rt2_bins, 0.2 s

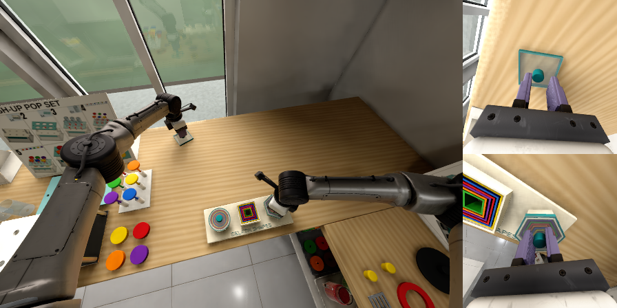R 391 -142 62, 0 0 -100, 86 -50 0, 21. L 705 300 50, 0 -1 -100, -75 -66 0, 29. Base. Camera 230 6 629, 54 5 -84, 10 -100 0

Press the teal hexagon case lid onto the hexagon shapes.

0 128 128 134 128 128 128 200 128 128 128 128 128 128 177 128 128 128
